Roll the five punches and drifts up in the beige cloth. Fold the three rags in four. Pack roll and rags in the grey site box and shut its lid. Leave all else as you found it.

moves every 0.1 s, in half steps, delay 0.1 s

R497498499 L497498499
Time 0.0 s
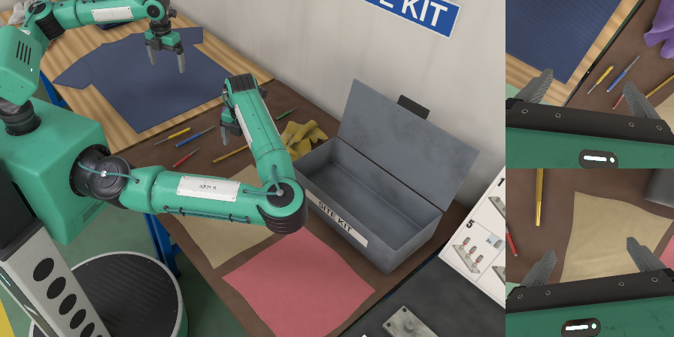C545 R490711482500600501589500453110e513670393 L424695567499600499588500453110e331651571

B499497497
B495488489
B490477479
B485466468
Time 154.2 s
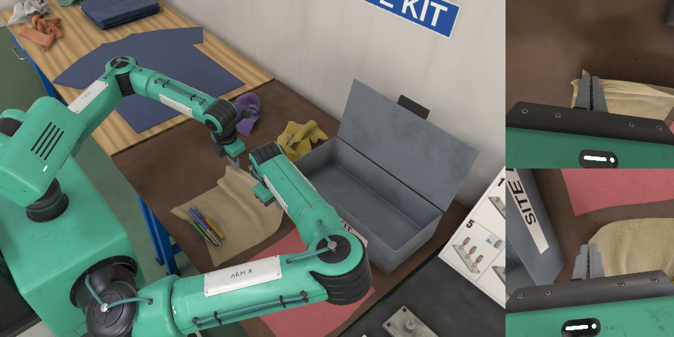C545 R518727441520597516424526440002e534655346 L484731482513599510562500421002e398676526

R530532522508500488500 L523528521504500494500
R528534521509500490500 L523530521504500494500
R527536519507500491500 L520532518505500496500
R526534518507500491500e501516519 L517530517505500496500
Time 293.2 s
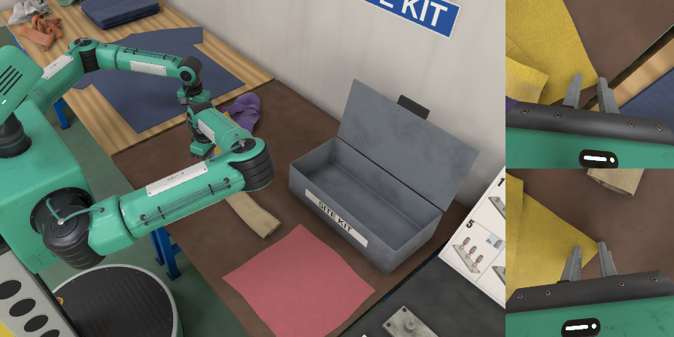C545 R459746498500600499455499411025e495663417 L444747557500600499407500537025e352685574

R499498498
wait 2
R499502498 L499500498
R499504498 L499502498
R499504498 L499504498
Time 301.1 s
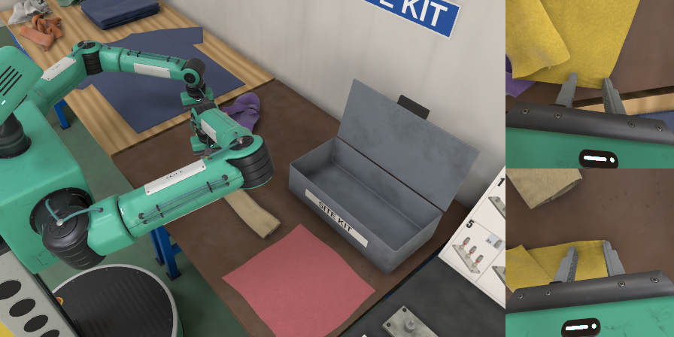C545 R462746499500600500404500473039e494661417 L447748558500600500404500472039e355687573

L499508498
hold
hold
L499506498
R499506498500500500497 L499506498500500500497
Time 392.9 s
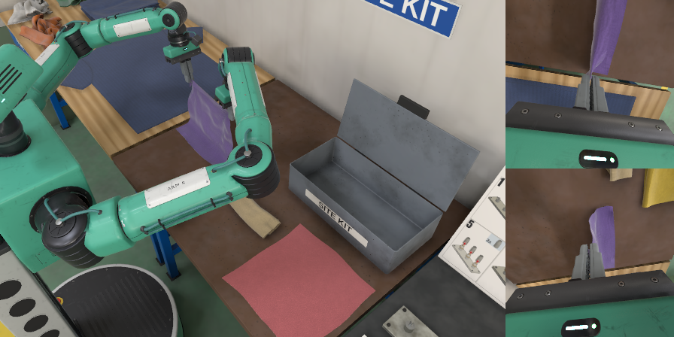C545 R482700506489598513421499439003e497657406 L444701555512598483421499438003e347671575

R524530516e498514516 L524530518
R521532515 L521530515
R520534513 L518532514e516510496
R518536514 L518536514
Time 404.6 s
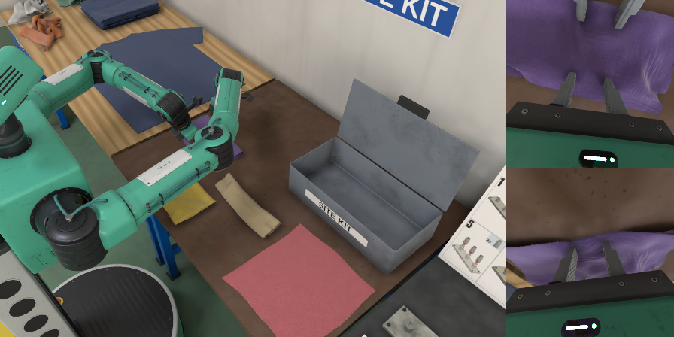C545 R464746537476595481561500421040e470685454 L447747523524595519561500421043e361694570

L499506498
hold
hold
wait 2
R499506496500500500497 L499504498500498500497
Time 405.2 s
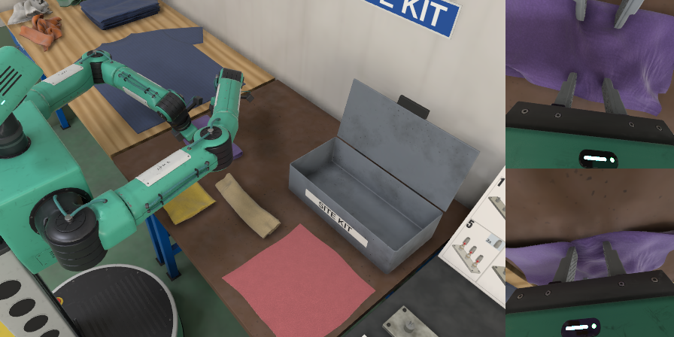C545 R464746537476595482561501421040e470685455 L447747522524595519561500421040e361694570

hold
hold
hold
R499504496500500500496 L499506498500502500496
hold
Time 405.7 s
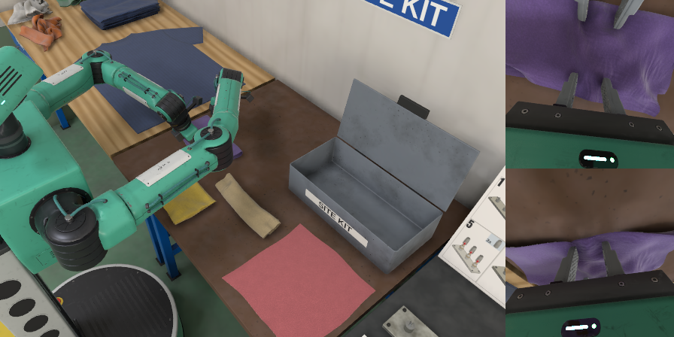C545 R464746537475595482561501421034e470685454 L447747523524595519562500421034e361694570

L499504498
R500506496
R500506496497500499496 L501504497498500501496
hold
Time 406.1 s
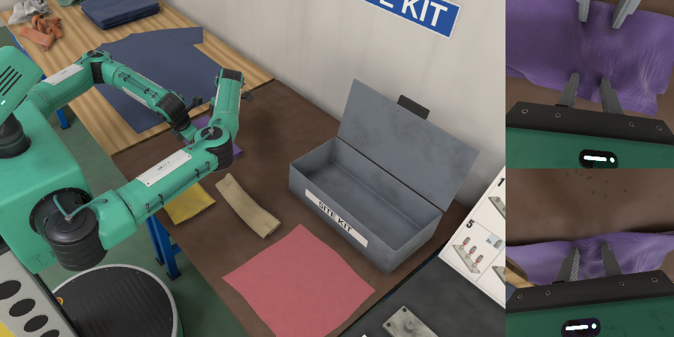C545 R464746537476595482561500421030e470685454 L447747523524595519561500421030e361694570

R499504498500500500500
L499506498
R499506496500500500496 L499504498500500500496
hold
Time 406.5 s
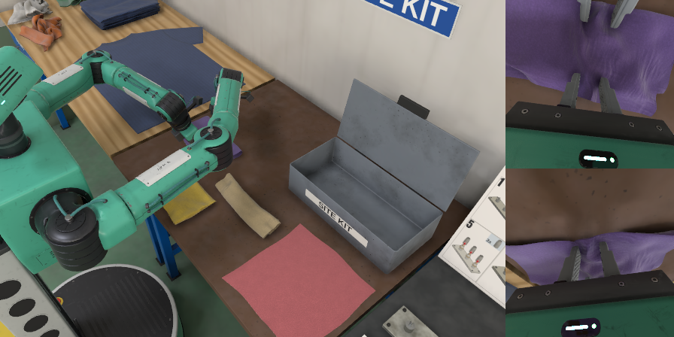C545 R464746537475595482561501421027e470685454 L447747523524595519561500421027e361694570

hold
hold
R500506496500500500496 L501506497500500500496
hold
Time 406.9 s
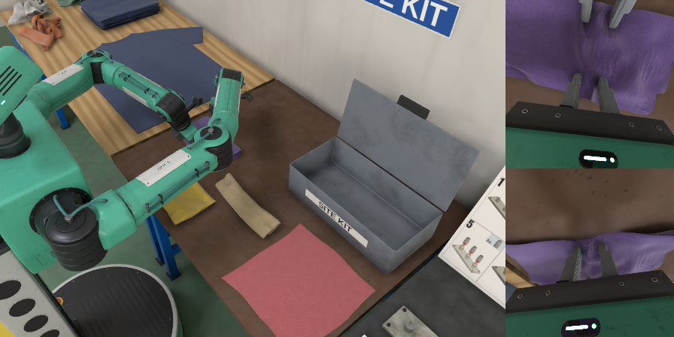C545 R464746537476595482561501421023e470685454 L447747523525595519561500421023e361694570

L499504496
hold
R500504496497500499496 L499506498500500500496
hold
R500506496500500500500 L499504498
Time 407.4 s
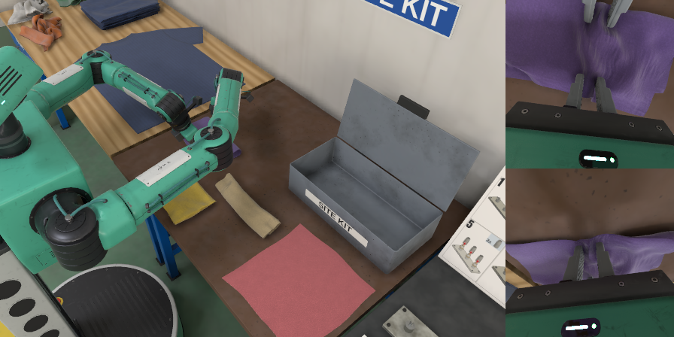C545 R464746537476595481561500421020e470685455 L447747523525595519561500421020e361694570

R500506496
R500506496500500500496 L501506497498500501496
hold
L499504498
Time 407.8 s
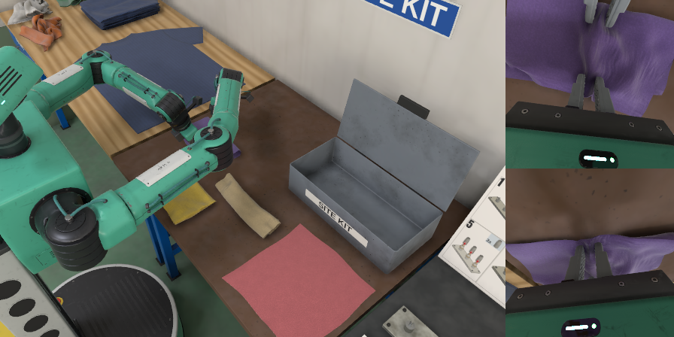C545 R464746537475595482561501421016e470685454 L447747523525595519561500421016e361694570

hold
R500506496499500498495 L499506498500500500496
hold
hold
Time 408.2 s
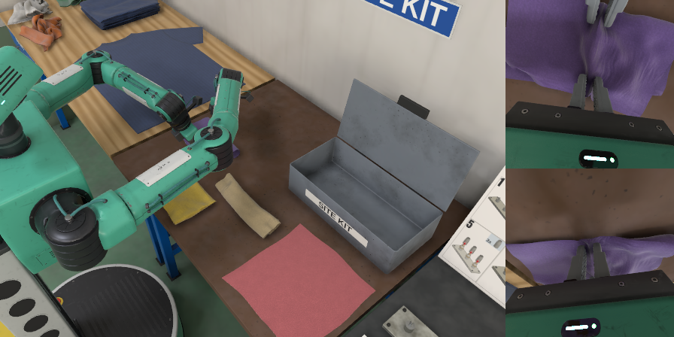C545 R464746537476595482561501421012e470685454 L447747523525595519561500421012e360694570

L499504498
R500506496498500501494 L499504498500500500494
R500504496498500501494 L499504498500500500494
hold
hold
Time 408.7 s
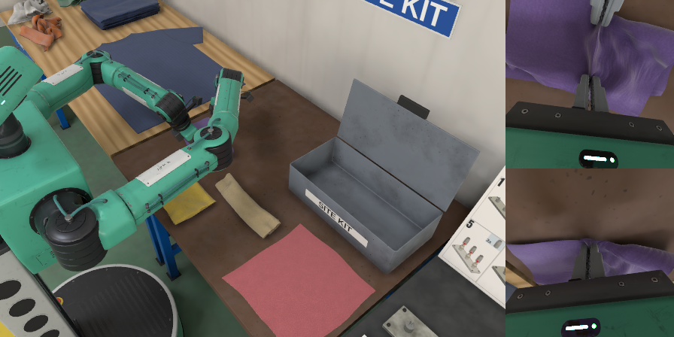C545 R464746537475595481561501421003e470685455 L447747523525595519561500421005e360694570

R501506497 L499506498
hold
hold
L501504497
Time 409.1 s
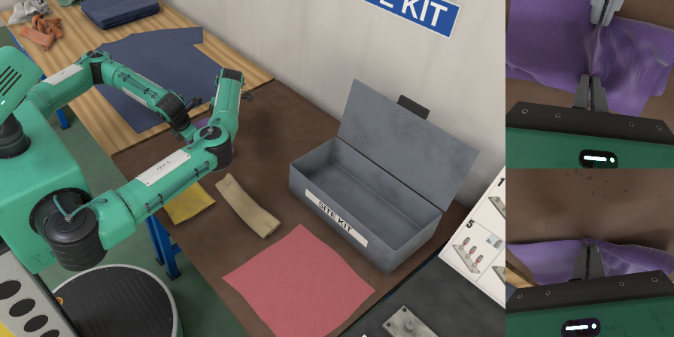C545 R464746537475595481561500421003e470685455 L447747523525595519561500421005e360694570

hold
L499506498
hold
R499506496
hold
L499504498
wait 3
L499506498
hold
hold
L499504498
hold
hold
L499506498
hold
hold
L499504498
hold
hold
L499506498
hold
hold
L499504498
hold
hold
L499506498
hold
hold
L499504498
hold
hold
L499506498
hold
hold
L499504498
hold
hold
L499506498
hold
hold
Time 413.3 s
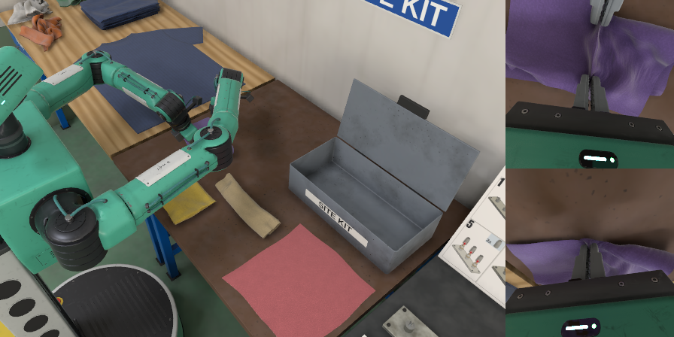C545 R464746537475595481561500421003e470685455 L447747523525595519561500421005e360694570

L499504498
hold
hold
L499506498
hold
hold
L499504498
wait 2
R499494498 L499494498499498503500
R499480498500498500500 L499478498
R499458496 L499458498500498500500
R496442495500496500500 L497442497500496500500
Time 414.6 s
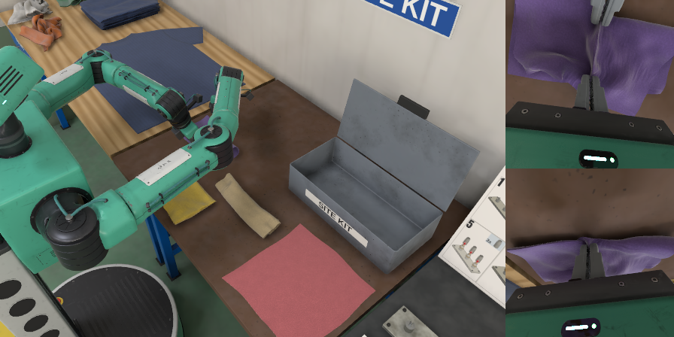C545 R464741537476595481562500422002e470683454 L447743523524595519562500422003e361692570

R497436497500496500495 L495434498
R497434499 L497432499501498502500
R497438499500498500500 L496436501e506462500
R494442500 L494440502
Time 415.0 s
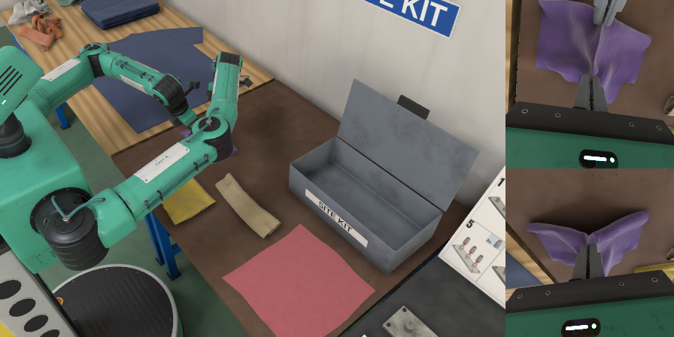C545 R464729538476595480564500423002e470677455 L446730523523595519564500423003e362687570

R491442504 L491442506
R490440506 L490440508
R488442507 L488442509
R488448507 L490448508
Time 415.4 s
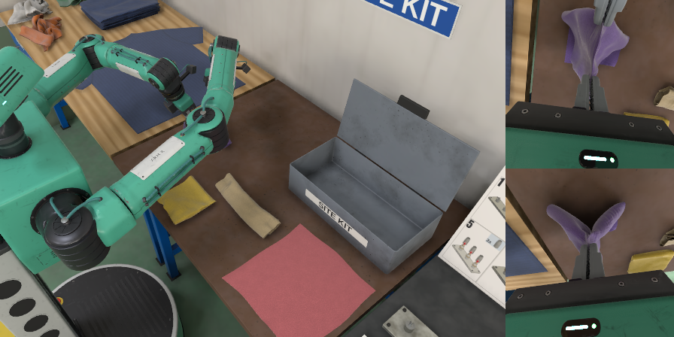C545 R462716539476595480564500423002e467671456 L445717525523595519564500423003e360680571

R491460506 L491462506
R494474502 L494474502
R496486500 L498488501
hold
